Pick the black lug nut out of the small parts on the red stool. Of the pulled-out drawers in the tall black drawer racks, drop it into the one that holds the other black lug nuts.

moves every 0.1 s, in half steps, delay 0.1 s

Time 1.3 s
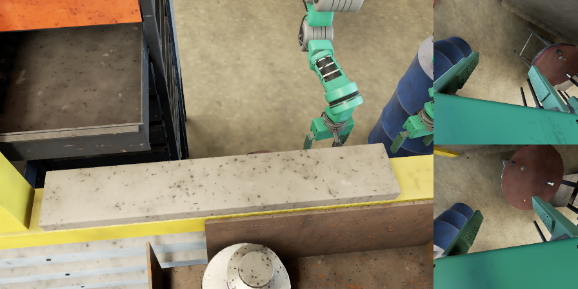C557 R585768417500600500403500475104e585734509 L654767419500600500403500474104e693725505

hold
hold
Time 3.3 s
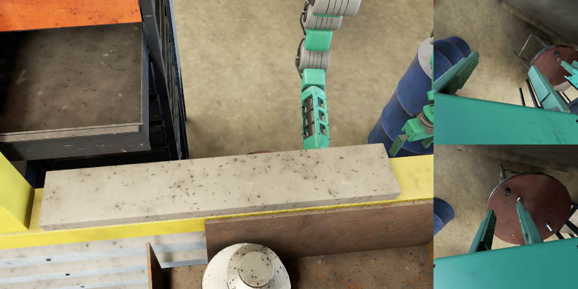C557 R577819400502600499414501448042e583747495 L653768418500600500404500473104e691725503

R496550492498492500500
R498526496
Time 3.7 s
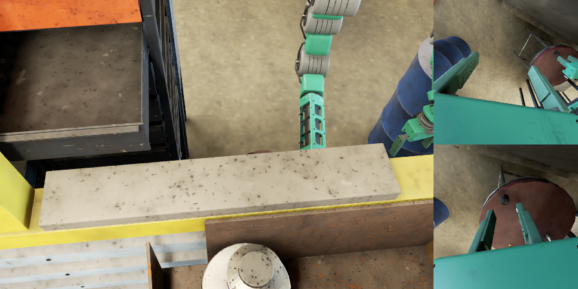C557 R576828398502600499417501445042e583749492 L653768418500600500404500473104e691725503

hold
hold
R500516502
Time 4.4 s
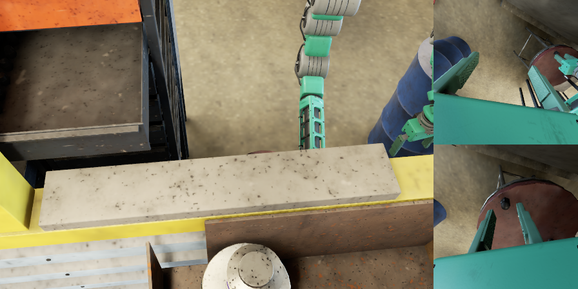C557 R577836399501600499417500444042e583749492 L653768418500600500404500473104e691725503

R500542500498500500476
R500534498
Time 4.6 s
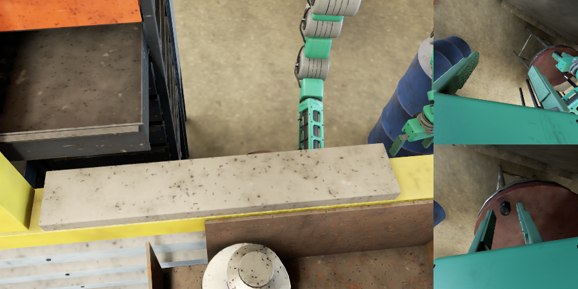C557 R577841399501600498417500444042e583750490 L653768418500600500404500473104e691725503

R500528500
R500514498
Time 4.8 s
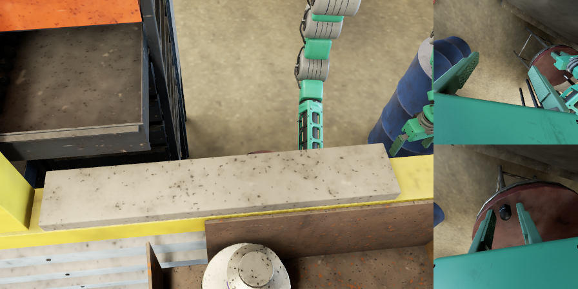C557 R577844399501600498417500444039e583750489 L653768418500600500404500473104e691725503

hold
hold
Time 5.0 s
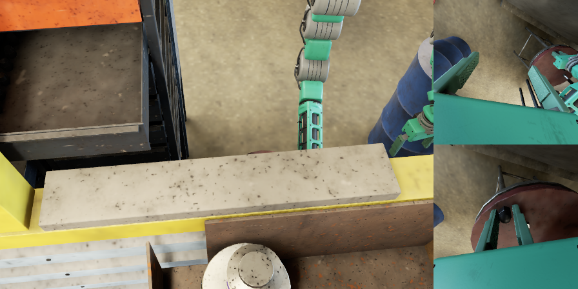C557 R577845398501600498417499444024e583751489 L653768418500600500404500473104e691725503

hold
R500500500
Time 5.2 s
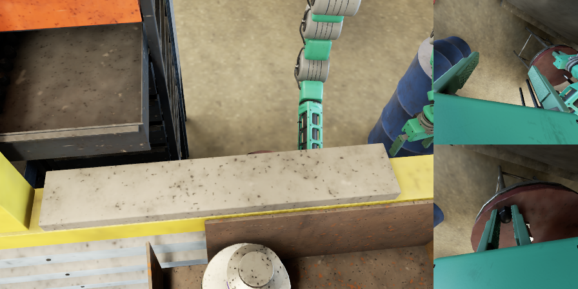C557 R577846398501600498417499444023e583751489 L653768418500600500404500473104e691725503

R500500500500500500495
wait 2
R498482500
R494460498500502500500
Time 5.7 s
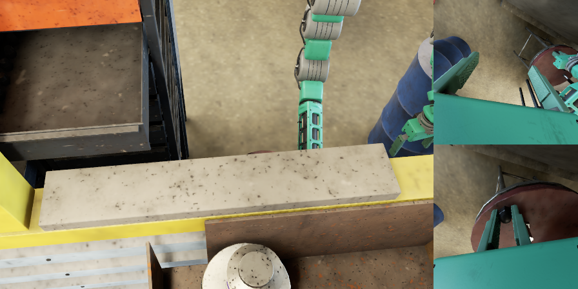C557 R577846398501600498417499444023e583751489 L653768418500600500404500473104e691725503

R486432496500504502500
R476414493500504502500
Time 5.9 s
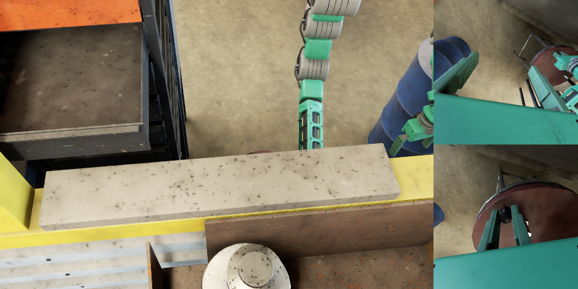C557 R577842398501600498417499444023e583750490 L653768418500600500404500473104e691725503

R466402489500506504500
R456398487500508504500
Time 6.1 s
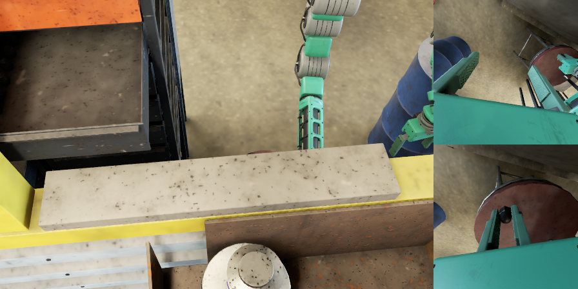C557 R574833398500600497416498445023e583749492 L653768418500600500404500473104e691725503

R450396485498508506500
R446398482498510506500
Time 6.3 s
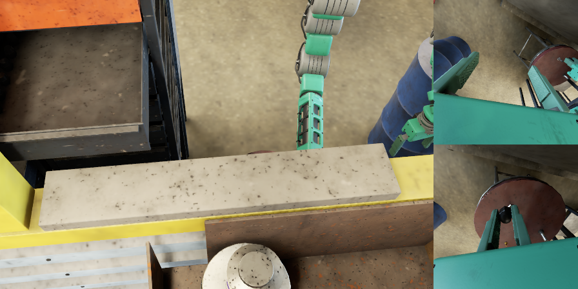C557 R570822397499600497415497448023e584748492 L653768418500600500404500473104e691725503

R444400482498510506500
R443402480498510506500
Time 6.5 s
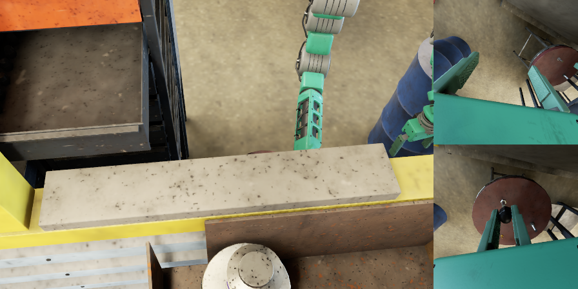C557 R565812395496600496413495451023e584747491 L653768418500600500404500473104e691725503

R441404480498510508500
R441402478496512508500
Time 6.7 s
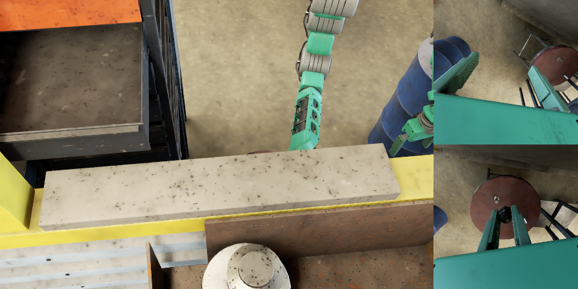C557 R559801393494600495412493454023e584746488 L653768418500600500404500473104e691725503

R441404478496512508500
R441404478498512506500
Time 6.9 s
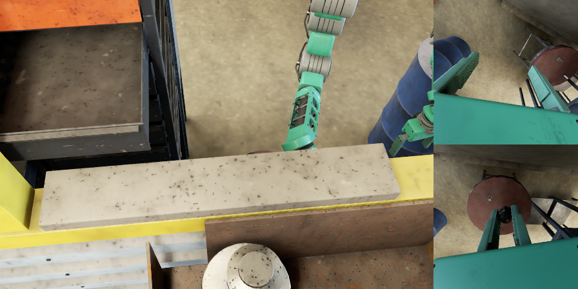C557 R552791391491599493410489458023e583745485 L653768418500600500404500473104e691725503

R441404476498512506500
R441402476496512508500
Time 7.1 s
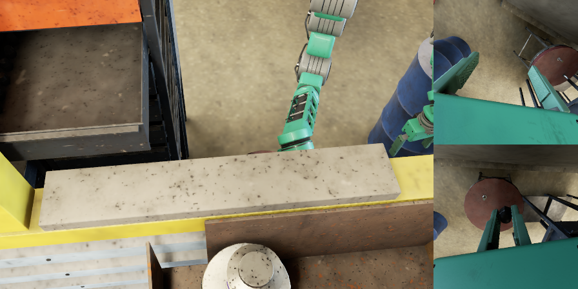C557 R546781389489599493408487462023e581744480 L653768418500600500404500473104e691725503

R441404478496512508500
R443404478494512508500
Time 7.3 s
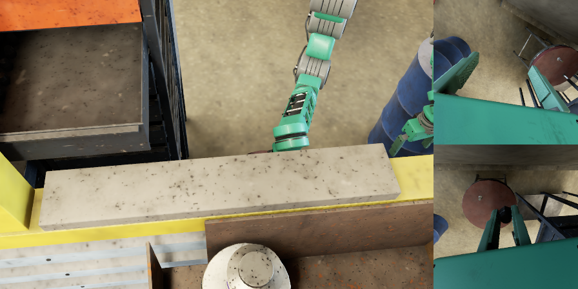C557 R540771387486599492407484466023e579741475 L653768418500600500404500473104e691725503

R443402476494510506500
R443402478496510506500
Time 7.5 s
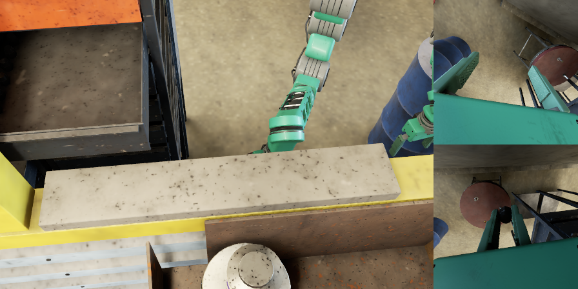C557 R534761385483598490406481471023e577738470 L653768418500600500404500473104e691725503

R443402478496512506500
R443400478494512508500
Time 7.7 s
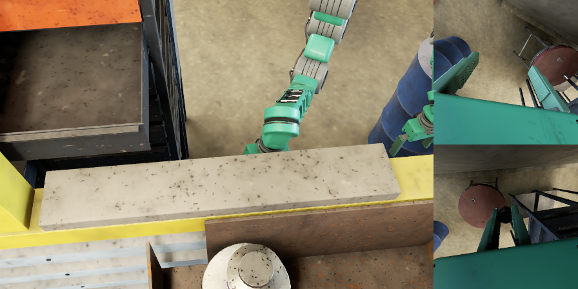C557 R528751382481598490406479474023e574734465 L653768418500600500404500473104e691725503

R445400480494510506500
R446398482494510506500
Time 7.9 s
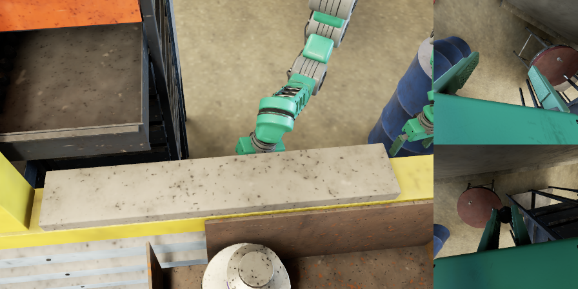C557 R522740380478597489405476479023e571729460 L653768418500600500404500473104e691725503

R446398482494510506500
R446400484494510506500
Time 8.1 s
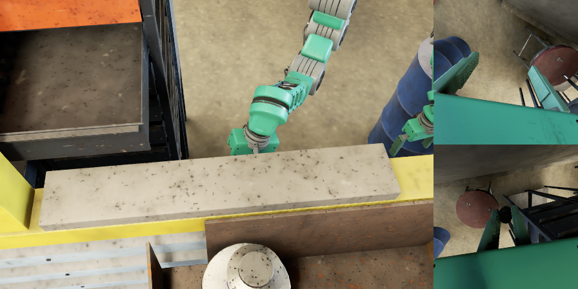C557 R516729378476596487405474483023e567722455 L653768418500600500404500473104e691725503

R446400484496510506500
R446398486496510506500
